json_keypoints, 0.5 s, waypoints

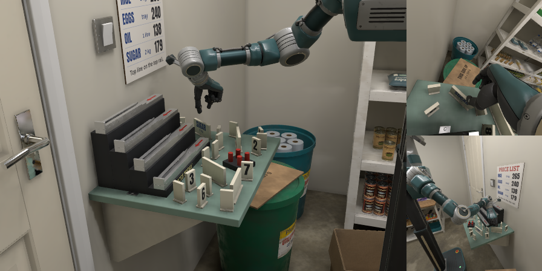R 529 -302 906, 15 -12 -98, -39 -92 5, 20, tips 15 23 124, 15 71 125, 6 43 74, -10 40 66, -22 39 60. Base. Camera 129 951 1331, 29 -88 -37, -95 -30 -4
{"arm": {"points": [511.1, -287.1, 1023.6, 536.9, -283.6, 904.8, 521.4, -320.1, 907.0], "thumb": [14.8, 22.5, 124.2], "index": [15.3, 71.2, 125.3], "middle": [6.1, 43.2, 74.4], "ring": [-10.1, 40.3, 66.3], "little": [-21.6, 39.0, 60.1]}, "base": [0.0, 0.0, 0.000]}

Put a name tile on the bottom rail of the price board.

{"arm": {"points": [523.3, -276.5, 1010.6, 549.7, -281.7, 892.0, 525.3, -312.4, 894.4], "thumb": [14.7, 22.4, 124.2], "index": [14.4, 71.1, 125.6], "middle": [6.0, 43.2, 74.5], "ring": [-10.2, 39.8, 65.6], "little": [-21.4, 39.0, 60.2]}, "base": [-0.1, 0.0, 0.000]}
